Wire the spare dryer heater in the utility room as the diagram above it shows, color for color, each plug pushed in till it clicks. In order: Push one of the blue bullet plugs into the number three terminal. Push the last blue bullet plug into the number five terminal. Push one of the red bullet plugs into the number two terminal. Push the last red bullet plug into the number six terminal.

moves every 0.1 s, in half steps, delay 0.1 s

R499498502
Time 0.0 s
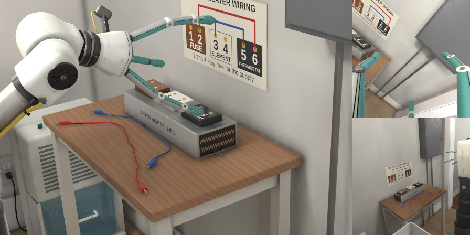C523 R507591512579535551559481421175t500404700i583548700m417548700e382619453

R505498509503502503500t500506500i495497500m505497500
R511498518507504510500t500512500i490494500m510494500
R519496530514506521500t500512500i490494500m510494500
R524496539520508527500t500511500i491495500m509495500
R526498547524510533500t500511500i490495500m510495500
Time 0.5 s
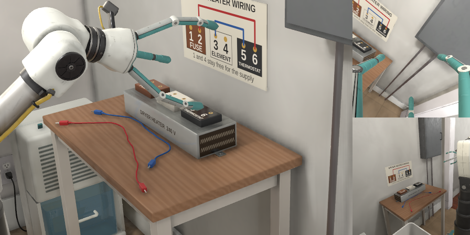C523 R509591515577538551558490419155t500416700i573542700m427542700e388619451

R526500553525512537500t500511500i490495500m510495500
R521500559525514537500t500511500i491495500m509495500
R518500562525514537500t500511500i491494500m509494500
R512500563525516537500t500511500i491494500m509494500
R508502564524516539500t500511500i491494500m510494500
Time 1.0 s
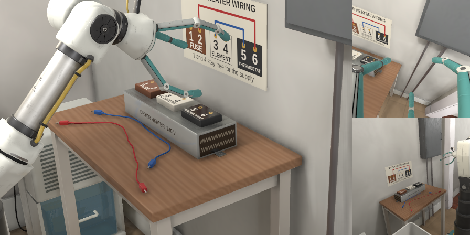C523 R514592528570549552547524415116t500436700i556532700m444532700e416620450

R505504567524518539500t500511500i490494500m510495500
R501506570524518539500t500511500i490494500m510494500
R498506573521518538500t500511500i490495500m510494500
R494506574521520538500t500512500i490494500m510494500e589500549
R490506576519520538500t500512500i490494500m510494500e583504559
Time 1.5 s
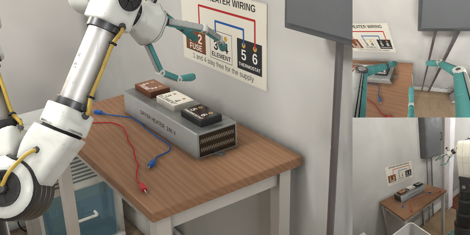C523 R514594542562558552527547416084t500453700i543525700m458524700e435619455

R487508577519522538500t500512500i490494500m510494500e577500559
R483508580519522536500t500512500i489494500m511494500e578482540
R481510580519522536500t500513500i489494500m511494500e579466521
R479510579517524537500t500506500i489494500m510494500e579458515
R475512580517524539500t500505500i495497500m505497500e577456522
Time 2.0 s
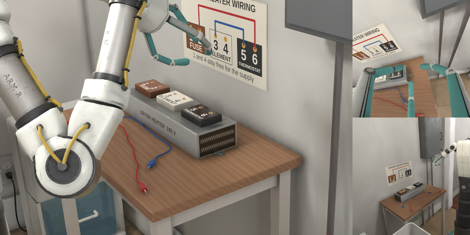C523 R511598561552568551494563423042t500474700i525514700m476514700e458615466

R474512582517526537500t500503499i498499499m502499499e571460532
R472514583515526537500t500508498i493496498m507496498e566466542
R470514584515526537500t500501500i499499500m501499500e560470549
R466514585513526538500t500498501e555474555
R464516585513528538500e549476561
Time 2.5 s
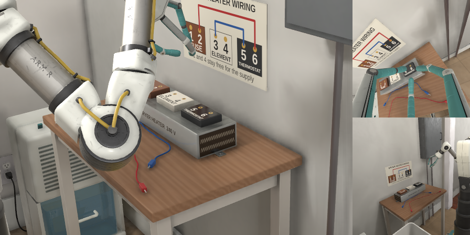C523 R505602579542576550461565435033t500477699i520511699m480511699e474607477

R462516586512528536500i501501500m499501500e543478565
R462518586510530537500e540480566
R460518584510530535500e536480567
R460518584508530535500e532478568
R458518585508530535500e529478566
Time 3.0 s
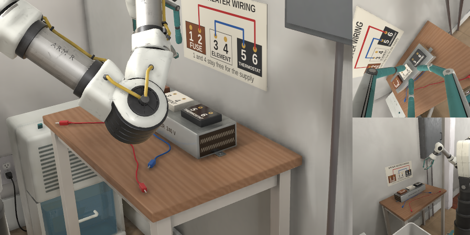C523 R496607597531582547431554452036t500476700i521512699m479512699e483602494

R458518585506530536500e527476565
R455520584506532536500e523476566
R455522584504532534500e521474565
R455522582504532534500e518474563
R455522582504532534500e507484569
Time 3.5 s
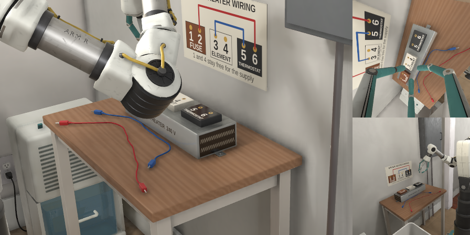C523 R486612615520588544410534473036t500476700i521512699m479512699e488597511

R454522580501534533500e496496572
R454522580501534533500e493496571
R454522578499534532500e487500572
R455524575499534532500
R454524573497534532500
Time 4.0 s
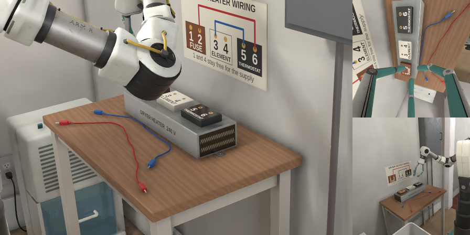C523 R477618631509591540401512495036t500476700i521512699m479512699e487595524

R454526573497536532500
R454526571494536531500e475502565
R455526569494536531500e480494560
R457524568494536529500
R458526564492536529500
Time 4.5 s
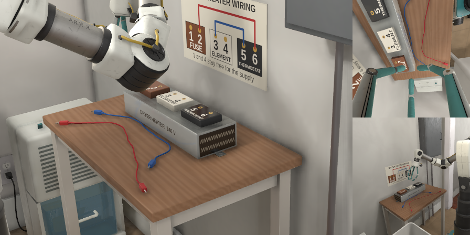C523 R467624646497593536403488523036t500476700i521512699m479512699e481597541

R460526563491536527500
R459526560489536528500
R460526557489536528500
R462526555489536528500
R463528552487536527500
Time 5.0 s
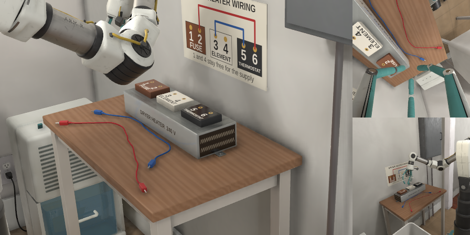C523 R457631661484594530420470552036t500476700i521512699m479512699e471598557

R466528549486536525500
R468528547484536525500
R468528542484536525500
R470526540482536526500
R473526535482536524500
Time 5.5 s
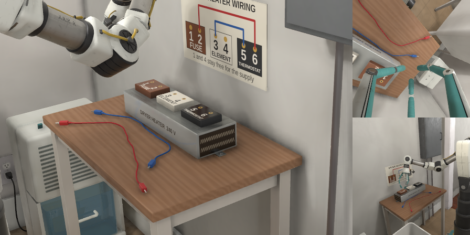C523 R450637670472593524444464575036t500476700i521512699m479512699e462597568

R474526532482534524500
R477528527479534523500e483476534
R480526524479534523500e487472533
R485526519477534521500
R488524516479534521500
